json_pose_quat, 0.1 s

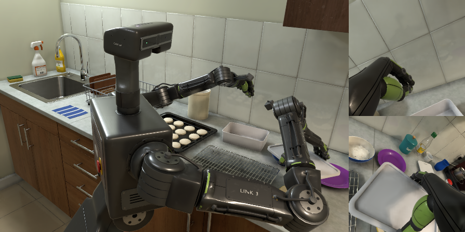R 557 -124 1073, 1 -1 -100, 100 -5 1, 96, tips 16 -26 115, 22 119 115, 5 120 117, -11 119 115, -28 112 97. L 655 310 1143, 53 5 -85, -70 -54 -47, 0, tips 15 -43 123, 24 -50 125, 6 -53 124, -10 -41 60, -22 -40 54. Base. Camera -143 -730 1575, 35 85 -40, 93 -37 3
{"right": {"position": [0.557, -0.124, 1.073], "rotation": [0.004, 0.726, 0.688, -0.001], "gripper": 0.096, "thumb": [0.016, -0.026, 0.115], "index": [0.022, 0.119, 0.115], "middle": [0.005, 0.120, 0.117], "ring": [-0.011, 0.119, 0.115], "little": [-0.028, 0.112, 0.097]}, "left": {"position": [0.655, 0.310, 1.143], "rotation": [0.154, -0.846, 0.455, -0.230], "gripper": 0.000, "thumb": [0.015, -0.043, 0.123], "index": [0.024, -0.050, 0.125], "middle": [0.006, -0.053, 0.124], "ring": [-0.010, -0.041, 0.060], "little": [-0.022, -0.040, 0.054]}, "base": [0.000, 0.000, 0.000]}

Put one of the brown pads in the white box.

{"right": {"thumb": [0.013, -0.023, 0.116], "index": [0.022, 0.110, 0.119], "middle": [0.005, 0.114, 0.119], "ring": [-0.011, 0.113, 0.117]}, "left": {"position": [0.656, 0.312, 1.095], "rotation": [0.153, -0.845, 0.459, -0.230], "thumb": [0.016, -0.045, 0.123], "index": [0.024, -0.048, 0.124]}}
